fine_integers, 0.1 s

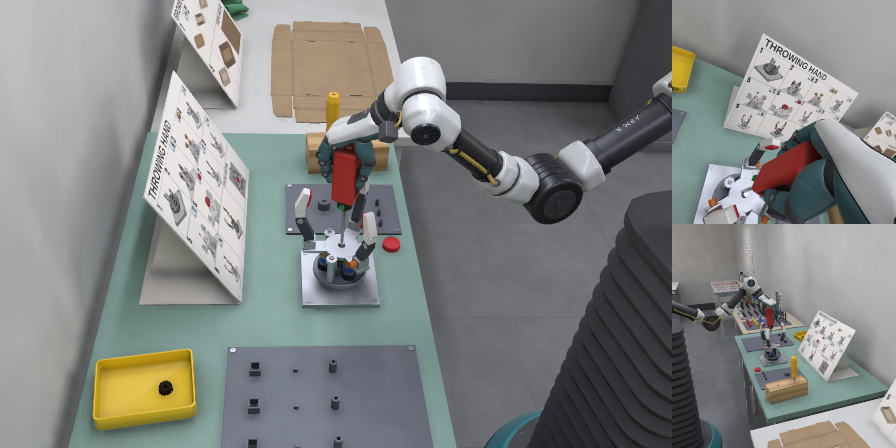R 621 -267 275, -1 1 -100, 83 -56 -1, 36, tips 17 21 124, 21 72 126, 4 72 126, -14 70 121, -28 68 109. Base. Camera 917 653 1013, -22 -72 -66, -97 25 6
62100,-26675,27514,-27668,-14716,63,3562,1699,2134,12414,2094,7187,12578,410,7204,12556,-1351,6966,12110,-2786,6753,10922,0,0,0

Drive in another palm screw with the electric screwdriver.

59895,-27403,27425,-28444,-13117,65,2117,1963,6161,10798,2013,4832,11851,428,5923,12157,-1234,6502,11977,-2778,6739,10919,-5,-5,-5
